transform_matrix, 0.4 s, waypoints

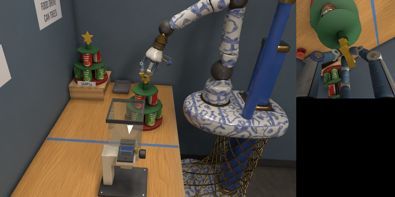R 443 -10 286, 34 7 -94, 83 45 33, 11, tips 0 -12 145, 15 9 147, -11 4 144. Base. Camera 440 1054 797, -1 -85 -53, -100 -2 5
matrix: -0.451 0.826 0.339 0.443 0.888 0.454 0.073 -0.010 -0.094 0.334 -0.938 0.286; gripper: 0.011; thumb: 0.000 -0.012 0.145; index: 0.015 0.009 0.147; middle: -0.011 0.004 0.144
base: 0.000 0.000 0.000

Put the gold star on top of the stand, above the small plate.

matrix: -0.100 0.934 0.342 0.441 0.991 0.125 -0.054 -0.010 -0.093 0.334 -0.938 0.286; gripper: 0.000; thumb: 0.000 -0.009 0.144; index: 0.007 0.002 0.143; middle: -0.006 0.006 0.143
